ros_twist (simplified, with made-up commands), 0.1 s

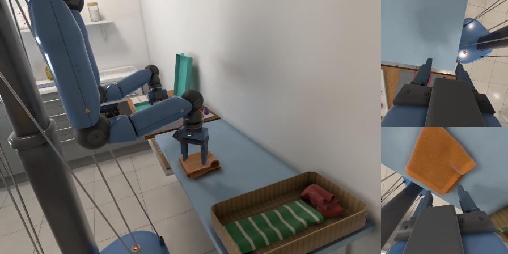R 381 -145 70, -5 5 -100, 72 -69 -7, 64. L 369 267 110, 0 -42 -91, -100 0 0, 60. Base. Camera 144 -899 540, 27 88 -40, 93 -34 -11

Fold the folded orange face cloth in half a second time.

right_twist: {linear: {x: 0.039, y: -0.019, z: -0.020}, angular: {x: 0.20, y: 0.12, z: -1.53}}
right_gripper: {position: 0.054}
left_twist: {linear: {x: 0.000, y: 0.000, z: 0.000}, angular: {x: 0.00, y: 0.00, z: 0.00}}
left_gripper: {position: 0.060}
cmd_vel: {linear: {x: 0.000, y: 0.000}, angular: {z: 0.00}}
